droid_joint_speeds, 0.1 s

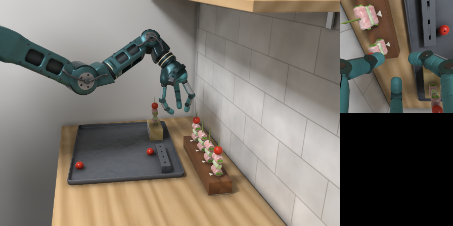R joints -22 50 66 -42 -89 -120, 663 142 176, 18 -4 -98, -68 72 -15, 41, tips 0 -28 153, 25 14 153, -25 14 153. Torso joints 722. Base. Camera 355 -980 587, 22 91 -35, 97 -24 1

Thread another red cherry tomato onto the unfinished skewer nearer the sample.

[-0.35, -0.66, 0.40, -0.55, -0.43, 0.50, 0.73, 0.000, 0.000, 0.000, 0.000, 0.000, 0.000, 0.000, 0.000, 0.000, 0.000, 0.000, 0.000, 0.00]
